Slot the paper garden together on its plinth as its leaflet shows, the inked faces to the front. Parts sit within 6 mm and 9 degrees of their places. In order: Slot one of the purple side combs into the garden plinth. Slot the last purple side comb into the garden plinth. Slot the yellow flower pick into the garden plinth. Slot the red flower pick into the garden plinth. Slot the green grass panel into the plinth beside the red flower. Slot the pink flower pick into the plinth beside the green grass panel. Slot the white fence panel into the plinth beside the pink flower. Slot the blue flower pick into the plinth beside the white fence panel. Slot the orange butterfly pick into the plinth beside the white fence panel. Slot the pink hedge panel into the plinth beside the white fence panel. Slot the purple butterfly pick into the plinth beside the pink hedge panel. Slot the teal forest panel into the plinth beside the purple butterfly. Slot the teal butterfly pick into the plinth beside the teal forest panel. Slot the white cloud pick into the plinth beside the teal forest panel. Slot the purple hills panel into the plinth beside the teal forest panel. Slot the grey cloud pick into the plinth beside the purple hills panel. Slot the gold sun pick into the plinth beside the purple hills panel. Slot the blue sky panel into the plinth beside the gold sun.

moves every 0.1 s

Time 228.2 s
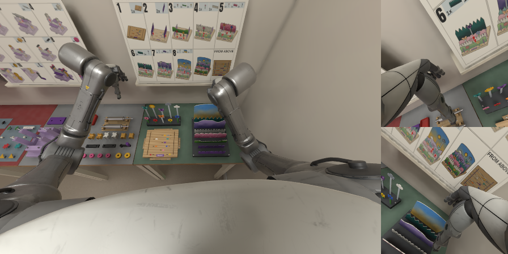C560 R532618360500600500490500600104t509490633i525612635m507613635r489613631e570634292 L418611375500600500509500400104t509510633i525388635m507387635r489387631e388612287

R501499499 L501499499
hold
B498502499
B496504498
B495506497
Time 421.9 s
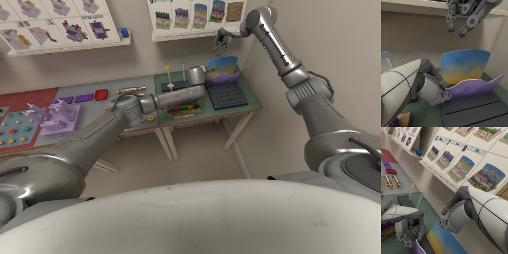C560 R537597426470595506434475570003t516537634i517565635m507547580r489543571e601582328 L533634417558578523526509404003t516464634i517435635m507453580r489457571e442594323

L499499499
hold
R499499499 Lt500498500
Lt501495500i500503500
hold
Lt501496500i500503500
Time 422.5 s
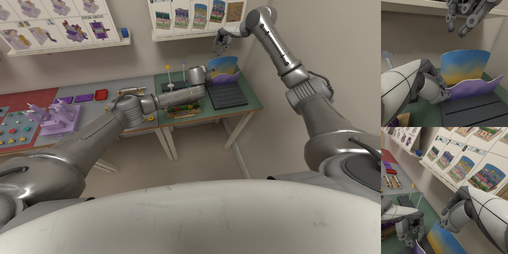C560 R537597426470595506434475570003t516537634i517565635m507547580r489543571e601582328 L533634417558578523526509404000t517460634i517437635m507453580r489457571e442594323

Lt500496500i500504500
Lt500496500
Lt501496500i501504500
Lt500499500i500501500
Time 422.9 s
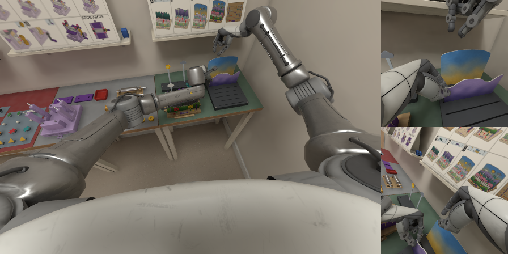C560 R537597426470595506434475570003t516537634i517565635m507547580r489543571e601582328 L533634417558578523526509404000t517456635i518440636m507453580r489457571e442594323

Lt502484493i503516493m500500498r500500499
Lt504468484i506531483m500500496r500500497
Lt506458474i509540473
Lt506460475i509539474m500500497r500500497
Lt506460475m500500497r500500497
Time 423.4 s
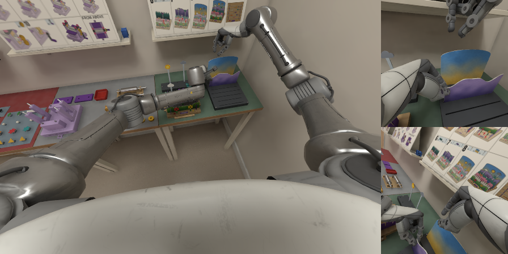C560 R537597426470595506434475570003t516537634i517565635m507547580r489543571e601582328 L533634417558578523526509404000t518453633i518442635m507453576r489457568e442594323

Lt505461476m500500497r500500497
L499498498t505461476m500500497r500500497
L499494498t505461476m500500497r500499497
L499489499t505461476m500500497r500499497
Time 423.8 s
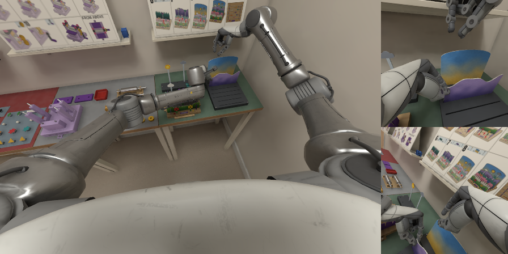C560 R537597426470595506434475570003t516537634i517565635m507547580r489543571e601582328 L533633417558578523526509404000t518453633i518442635m507452572r489456564e442593323

L499484499t505461476m500500497e498490505
L499479499t505461476m500500497r500499498e497488506
L498471498t505461476m500499497e495484508
L495463496t505461476r500499499e490482508
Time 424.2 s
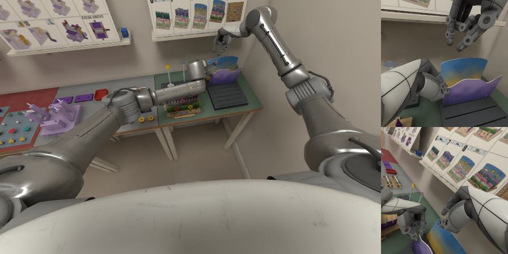C560 R537597426470595506434475570003t516537634i517565635m507547580r489543571e601582328 L532625417558578523526510404000t518453633i518442635m507452569r489455561e439589325

L483462492t505461476r499498499e478484506
L470466487t505461476e465487503
L460471484t505461476e457491498
L456477482500500499500t505461476e454494494
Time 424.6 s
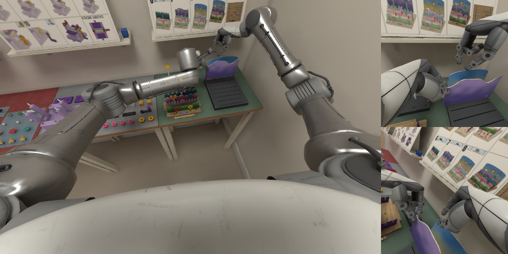C560 R537597426470595506434475570003t516537634i517565635m507547580r489543571e601582328 L521610413558578524527510404000t518453633i518442635m507451568r488453560e425584326

L453482480t505461476e452495490
L452485480500500500500t505461476e453495487
L452488480t505461476e455496484
L452492479t505461476e455496481
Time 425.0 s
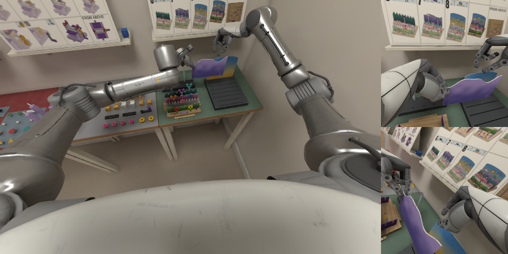C560 R538597426470595506434475570003t516537634i517565635m507547580r489543571e601582328 L501604405558578525527511404000t518453633i518442635m507451568r488453560e404582321

L450496479t505461476e456497478
L450500479500500500500t505461476e457498474
L451507479t505461476e459500471
L452513480500499499500t505461476e462502469
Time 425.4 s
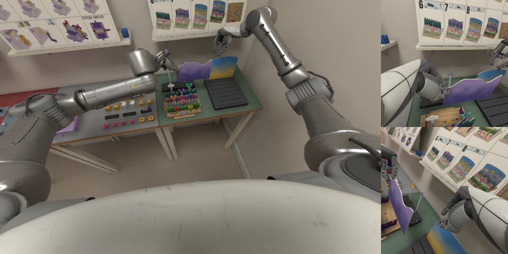C560 R538597426470595506434475570003t516537634i517565635m507547580r489543571e601582328 L481604396558578525528511405000t518453633i518442635m507451568r488453560e385581310

L457520482t505461476
L464524485t505461476i509540473
L474522489t505461476
L484516493t505461476
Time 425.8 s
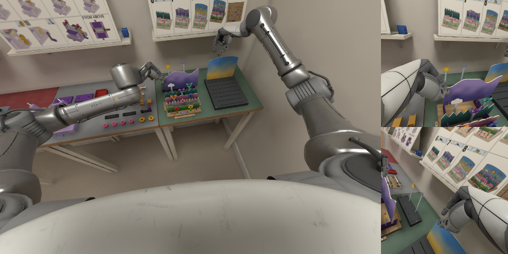C560 R538597426470595506434475570003t516537634i517565635m507547580r489543571e602582329 L465612391558577526529511405000t518453633i518442635m507451568r488453560e374584297

L493508496t505461476
L498502498t505461476
Lt505461476
Lt505461476
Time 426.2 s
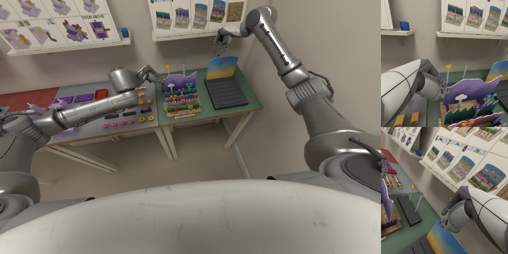C560 R538597426470595506434475570003t516537634i517565635m507547580r489543571e601582328 L463615390558577526529510405000t518453633i518442635m507451568r488453560e373586295

Lt505462476
Lt505462477
Lt505462477
Lt505462477
L501499499t505462477
Lt505462477
L501499499t505462477
Lt504462477
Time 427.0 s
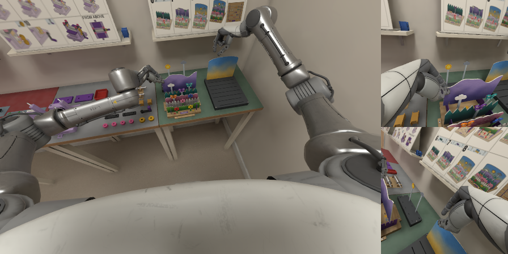C560 R538597426470595506434475570003t516537634i517565635m507547580r489543571e601582328 L464615390558577526529510405000t518453633i518442635m507451568r488453560e373586296

Lt504462477
Lt504462477
L500501498t504462477
L501504496t504462477
L501507495501501501500t504462477
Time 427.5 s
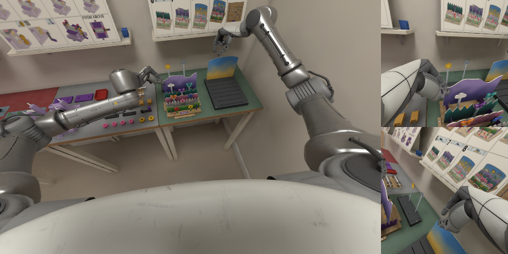C560 R538597426470595506434475570003t516537634i517565635m507547580r489543571e602582328 L464616389558577526528511405000t518453633i518442635m507451568r488453560e373586295

L501507495t504462477
L501505496501501500500t504462477
Lt504462477
Lt504462477
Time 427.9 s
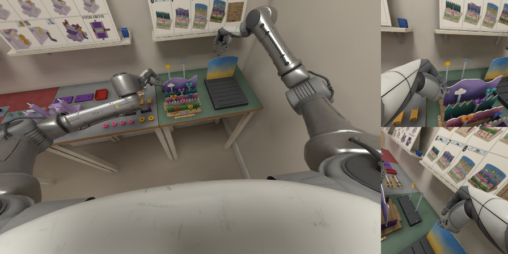C560 R538597426470595506434475570003t516537634i517565635m507547580r489543571e602582329 L464618388558577526527512404000t518453633i518442635m507451568r488453560e373588294

Lt504462477
Lt504462477
Lt504462477
Lt504462477
L500500499t504462477
L500504499t504462477
L499507499t504462477
L499509499t504462477
